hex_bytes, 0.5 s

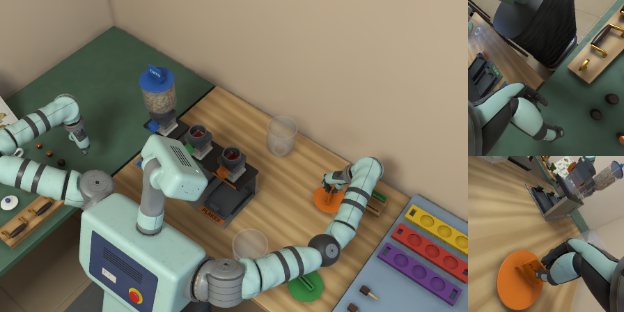R 316 1413 904, 7 99 7, -91 3 42, 0, tips 13 33 104, 18 45 105, 3 45 105. L -543 1355 1050, -40 84 37, -66 -54 52, 31, tips 13 -9 104, 12 -69 105, 5 -37 62. Base. Camera 1478, -1 80 60, 100 1 0

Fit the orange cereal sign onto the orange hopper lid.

7D17FE83D7F990C7F9FFF8008008008008008008008008007FF8028058008008009C9800800800800800800800800800800800800
